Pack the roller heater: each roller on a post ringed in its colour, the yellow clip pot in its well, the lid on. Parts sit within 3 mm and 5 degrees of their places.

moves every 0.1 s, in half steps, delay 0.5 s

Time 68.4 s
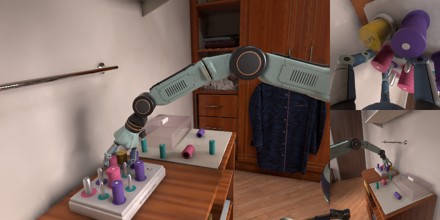C516 R449598438447585504535526410056t500463646i530518646m469519646e564517427

R504440503499500498500
R519422515494506496500
R538424532489514492500t500503501i498498501m502499500
R559440551484520490500t500503500i497498500m505497499
R575464565481522489500i498499500m502499499
R582480571479524488500t500503499i496497499m505497499
R585488572478526487500t500501500i501500500m499500500
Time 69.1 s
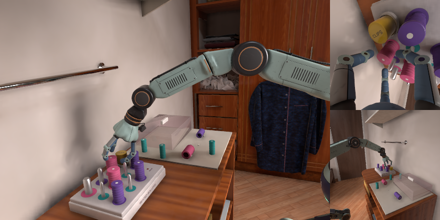C516 R451588439448585503534524409057t500463646i531518646m469518647e566511428

R581494569477528485500i501500500
R578498566477528485500t500499501
R574500564477526485500
R574502564477526485500
R571502561478528487500
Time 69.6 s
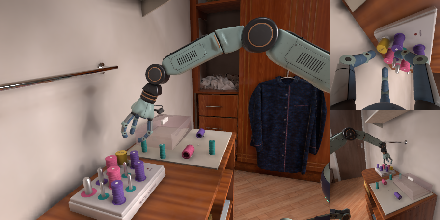C516 R468578454455589498517507402048t500467646i528516646m473516646e576497434

R570504559478528487500
R568504560477528485500
R565506559477528485500
R564508557478526487500
R566508556478526487500
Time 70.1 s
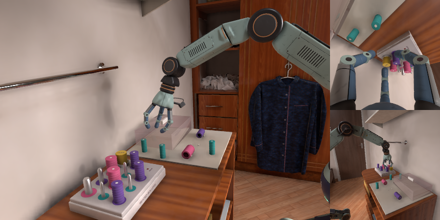C516 R490578471465593488491484402051t500466647i529516646m471516646e585490444

R566508556477528485500
R566510556477528485500
R566510556478526487500
R566510556478528487500
R567510558478528487500
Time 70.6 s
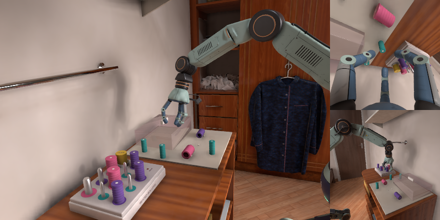C516 R508580486472593476463467413051t500466647i529517646m471516646e590489453

R567512558478526487500
R570512559478526487500
R570512559478528487500
R572514560478528487500
R573516562478526487500
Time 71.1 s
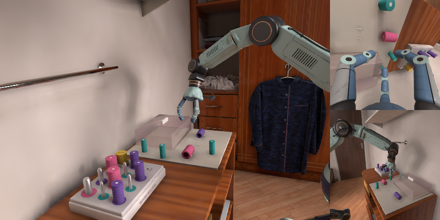C516 R527582501476590463438456435051t500466647i529517646m471516646e595493464

R575516565478526487500
R580518567478528487500
R583518568478528487500
R584518570478526487500
R581520569479522488500
